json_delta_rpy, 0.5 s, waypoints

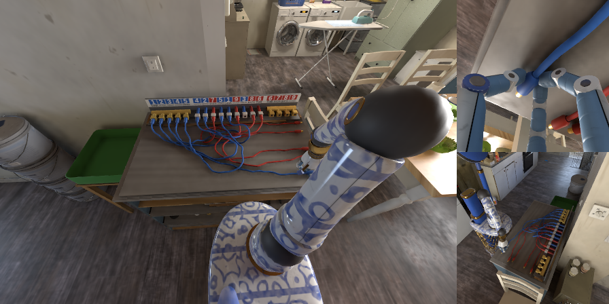R 340 -253 28, -1 -22 -98, 100 9 -3, 11, tips 0 -17 145, 11 9 141, 1 10 139. Base. Head -4 53. Camera 13 147 650, 60 -4 -80, -7 -100 0

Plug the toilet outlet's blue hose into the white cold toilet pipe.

{"arm": {"position": {"x": 6.1, "y": 5.2, "z": 40.9}, "rotation": {"roll": -0.2, "pitch": -0.2, "yaw": 0.3}, "grip": 0.27, "thumb": {"thumb_x": 0.0, "thumb_y": 37.0, "thumb_z": -28.0}, "index": {"index_x": -33.7, "index_y": -22.3, "index_z": -33.9}, "middle": {"middle_x": 26.4, "middle_y": -26.1, "middle_z": -34.0}}, "base": {"forward": 0.2, "left": 0.1, "turn_left": 0.0}}
